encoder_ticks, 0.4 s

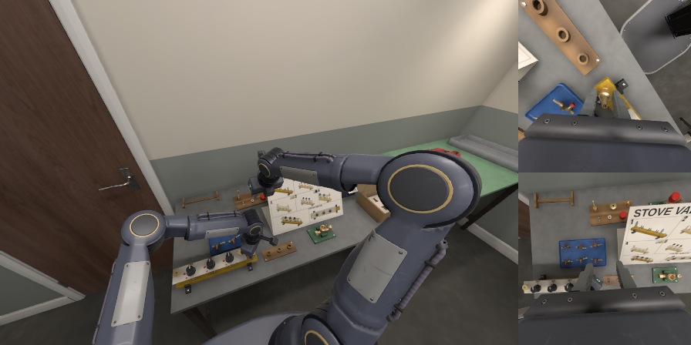R joints -10 13 2 104 -32 46 26, 497 -201 312, 39 1 -92, 1 -100 0, 42. L joints -11 80 47 86 -74 69 -48, 406 -129 62, 0 0 -100, -71 70 0, 28. Torso joints 572. Base. Head -20 39. Camera 54 -31 797, 73 -27 -63, -34 -94 0
1939,2199,2067,3237,1681,2576,2343,42,1921,2958,2577,3021,1204,2828,1507,28,572,0,0,2048,1821,2487

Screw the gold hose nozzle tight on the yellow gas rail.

1939,2199,2067,3237,1681,2576,2343,42,1892,2931,2525,3018,1256,2790,2101,28,572,0,0,2048,1822,2487
